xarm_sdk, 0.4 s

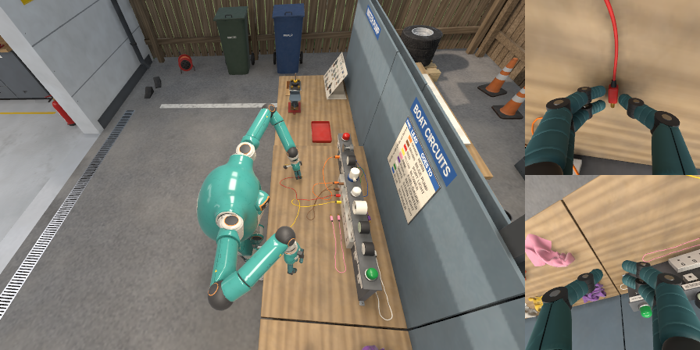R 340 -369 1153, 21 -9 -97, 33 94 -1, 27, tips 0 -22 145, 12 21 146, -12 21 146. L 357 365 828, 21 -2 -98, -15 99 -5, 17, tips 0 17 144, 12 -18 146, -12 -17 146. Base. Camera 302 -713 2197, -11 61 -78, 99 10 -7
right.set_servo_cartesian([340.3, -368.6, 1153.0, -179.2, 13.1, 161.0])
right.set_gripper_position(180)
right.move_thumb(0.0, -22.4, 145.1)
right.move_index(11.5, 21.3, 146.2)
right.move_middle(-11.5, 21.4, 146.4)
left.set_servo_cartesian([356.8, 365.1, 828.4, -177.1, 11.7, -170.6])
left.set_gripper_position(117)
left.move_thumb(0.0, 17.1, 144.0)
left.move_index(11.5, -17.6, 145.8)
left.move_middle(-11.5, -17.2, 145.6)
base.move(0.0, 0.0, 0.0)

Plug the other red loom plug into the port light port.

right.set_servo_cartesian([340.1, -368.9, 1152.9, -179.3, 13.1, 161.0])
right.set_gripper_position(185)
right.move_thumb(0.0, -23.1, 144.4)
right.move_index(11.5, 22.0, 145.7)
right.move_middle(-11.5, 22.2, 145.9)
left.set_servo_cartesian([356.2, 366.3, 813.7, -177.1, 11.8, -170.2])
left.set_gripper_position(156)
left.move_thumb(0.0, 20.9, 145.6)
left.move_index(11.5, -19.4, 146.9)
left.move_middle(-11.5, -19.5, 147.1)
base.move(0.0, 0.2, 0.0)
